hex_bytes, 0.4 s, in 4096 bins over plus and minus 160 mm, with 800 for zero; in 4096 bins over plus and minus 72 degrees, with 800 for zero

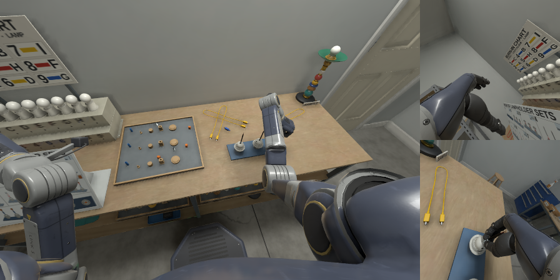R 363 604 481, 3 100 0, 99 -3 -11, 0, tips 15 40 124, 24 53 125, 6 54 125, -10 42 56, -22 42 51. L -520 319 194, -76 62 19, 54 76 -36, 96, tips 15 12 123, 21 -106 124, 4 -106 125, -13 -107 122, -28 -104 102. Base. Head -11 54. Camera 711, 0 81 59, 100 0 0

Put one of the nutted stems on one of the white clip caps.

7F480F80781180B2AFD757F875F82680588080B8008698188017F58337FF7F38387FC8017FE800800800000800800800800800800800800800800800800800800800800800800800800
